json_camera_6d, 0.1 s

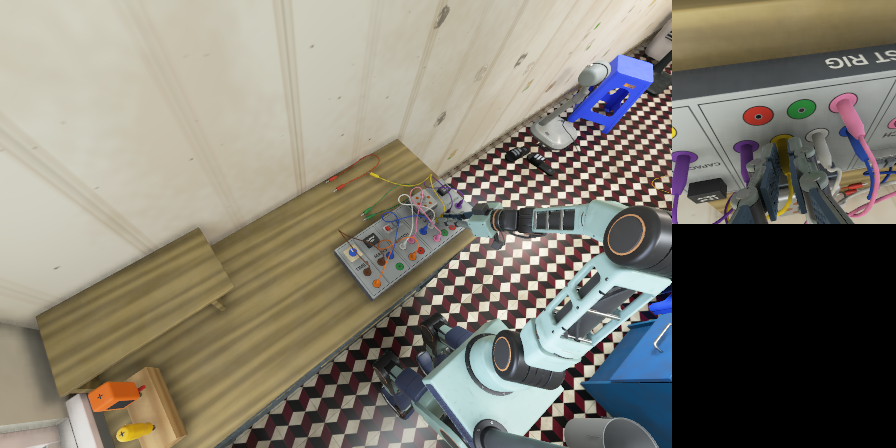R 369 -17 1028, -50 -3 87, -69 63 -37, 11. Base. Camera 952, 4 -47 -88
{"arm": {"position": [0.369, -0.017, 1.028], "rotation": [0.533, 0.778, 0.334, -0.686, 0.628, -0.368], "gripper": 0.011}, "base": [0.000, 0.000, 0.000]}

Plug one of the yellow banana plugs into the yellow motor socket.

{"arm": {"position": [0.370, -0.017, 1.028], "rotation": [0.538, 0.778, 0.325, -0.686, 0.628, -0.368], "gripper": 0.026}, "base": [0.000, 0.000, 0.000]}
